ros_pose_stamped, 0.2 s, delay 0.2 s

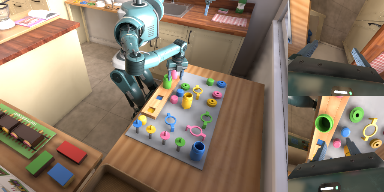R 342 -242 145, 0 1 -100, 88 47 0, 62. L 430 416 341, 0 0 -100, 0 100 0, 110. Base. Camera 441 -1120 791, -23 70 -68, 95 32 0
right_pose: {position: {x: 0.3424, y: -0.2424, z: 0.1447}, orientation: {x: -0.513, y: -0.858, z: -0.003, w: 0.003}}
right_gripper: {position: 0.0618}
left_pose: {position: {x: 0.4301, y: 0.4158, z: 0.3406}, orientation: {x: 0.000, y: 1.000, z: 0.000, w: 0.000}}
left_gripper: {position: 0.1100}
base: {forward: 0.0000, left: 0.0000, turn_left: 0.000}

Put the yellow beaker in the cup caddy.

right_pose: {position: {x: 0.4283, y: -0.3109, z: 0.1393}, orientation: {x: -0.530, y: -0.848, z: 0.001, w: 0.000}}
left_pose: {position: {x: 0.4303, y: 0.4158, z: 0.3405}, orientation: {x: 0.000, y: 1.000, z: 0.000, w: 0.000}}
